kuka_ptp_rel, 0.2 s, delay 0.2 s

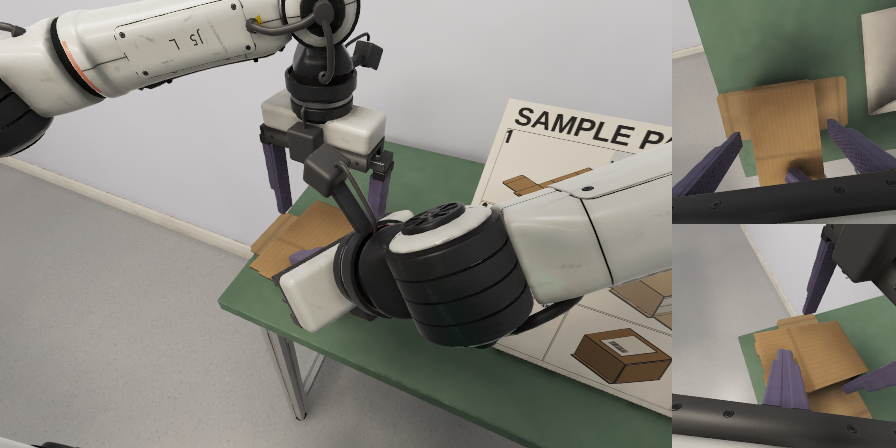R joints 118 10 -112 127 -129 47 90, 379 122 100, 45 55 -71, 77 -64 0, 0. L joints 95 30 -81 97 -84 100 54, 454 110 105, 0 0 -100, -25 -97 0, 128. Torso joints 257. Base. Head 14 46. Camera 148 19 427, 67 17 -72, 24 -97 0

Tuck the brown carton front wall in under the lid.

L: PTP_REL {A1 -1.63, A2 0.24, A3 -0.98, A4 0.55, A5 -1.63, A6 -1.57, A7 0.06}
